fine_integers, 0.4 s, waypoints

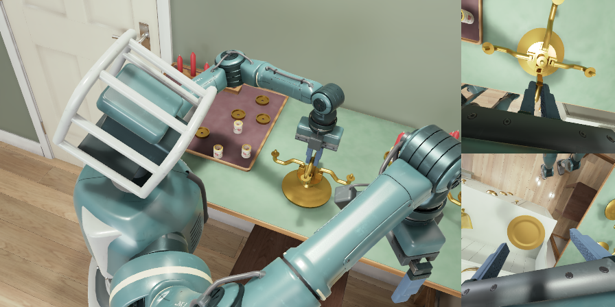R 372 -305 473, 0 0 -100, 0 100 0, 110. L 485 176 165, 0 0 -100, 83 -56 0, 11. Base. Camera 58 -603 1040, 17 68 -71, 98 -20 4
37171,-30465,47267,1,-31414,-6,11000,48530,17552,16467,27737,14728,-26,1091,0,0,0

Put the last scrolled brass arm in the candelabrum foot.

37164,-30465,47268,1,-31415,-7,11000,48492,17648,13549,27658,14695,-176,0,-2,-2,0
